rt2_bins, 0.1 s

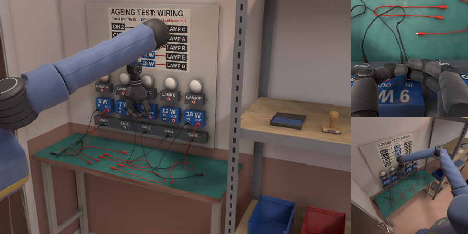R 885 -192 193, 8 -1 -100, 8 100 0, 1, tips 0 -14 158, 15 5 159, -15 13 160. Base. Camera -707 -1167 817, 86 41 -32, 43 -90 0

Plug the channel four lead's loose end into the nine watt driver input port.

0 128 128 128 128 128 128 217 128 126 129 128 130 128 128 130 128 128 128 128
